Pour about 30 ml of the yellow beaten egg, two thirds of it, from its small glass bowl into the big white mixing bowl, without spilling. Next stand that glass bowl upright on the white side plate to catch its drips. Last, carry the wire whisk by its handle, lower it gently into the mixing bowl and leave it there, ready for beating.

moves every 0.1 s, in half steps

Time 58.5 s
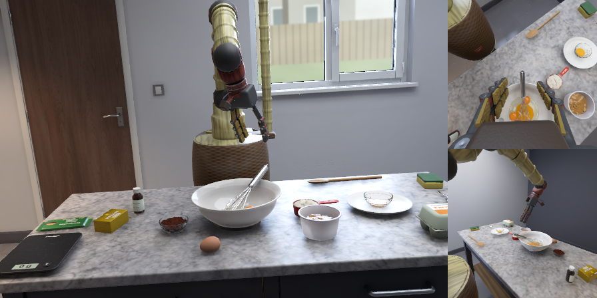C513 R522561564525590536581501442070e502460638

hold
hold
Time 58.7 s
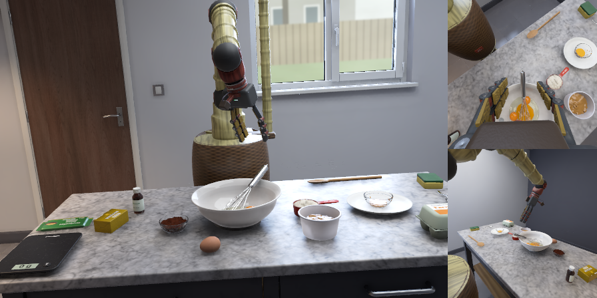C513 R522561565525590536581500442070e502459638

R498498502
hold
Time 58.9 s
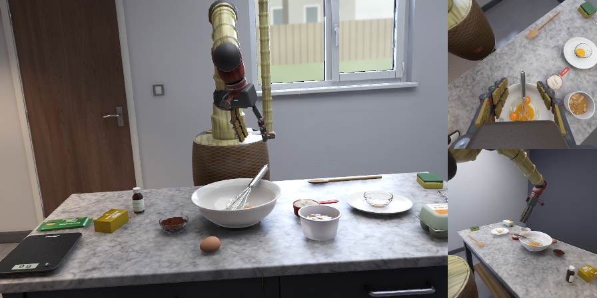C513 R522561565525590536581501442070e502459638

hold
hold
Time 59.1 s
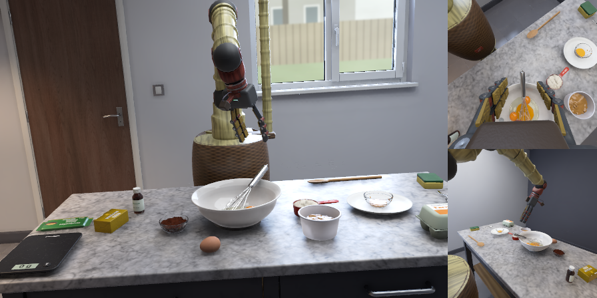C513 R522561564525590536581501442070e502459638

hold
hold
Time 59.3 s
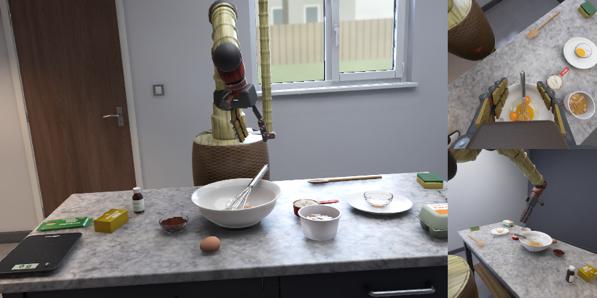C513 R522561565525590536581501442070e502459638

hold
hold
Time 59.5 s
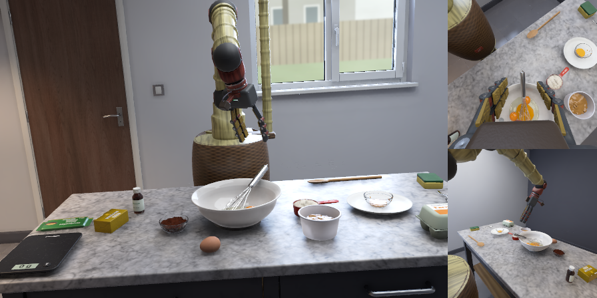C513 R522561565525590536581501442070e502459638

hold
hold
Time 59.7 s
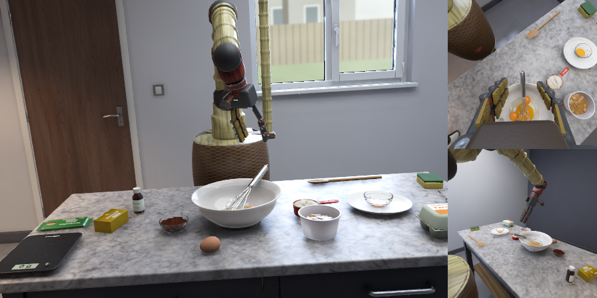C513 R522561564525590536581501442070e502459638

hold
hold
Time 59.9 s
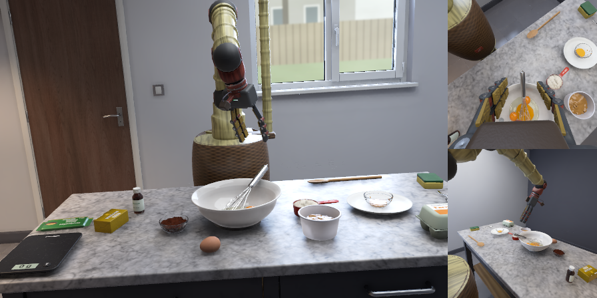C513 R522561564525590536581501442070e502459638

hold
hold
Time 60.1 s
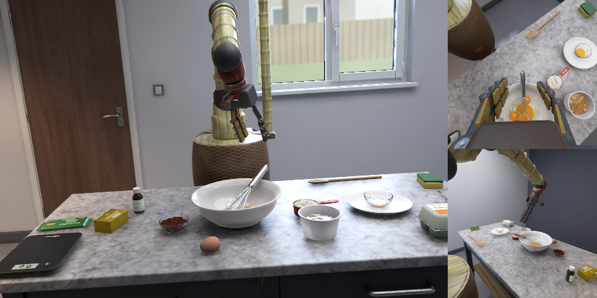C513 R522561564525590536581501442070e502459638

done
